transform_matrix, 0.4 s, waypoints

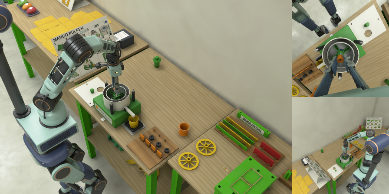R 411 0 981, -1 0 -100, 34 94 -1, 24. Base. Camera -288 -1111 2264, 44 53 -72, 77 -64 0
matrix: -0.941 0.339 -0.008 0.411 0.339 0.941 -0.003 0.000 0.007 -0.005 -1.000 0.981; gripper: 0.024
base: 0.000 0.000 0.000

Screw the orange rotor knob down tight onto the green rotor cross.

matrix: -0.942 0.337 -0.005 0.413 0.337 0.942 -0.002 0.002 0.004 -0.004 -1.000 0.963; gripper: 0.000
base: -0.001 0.000 0.000
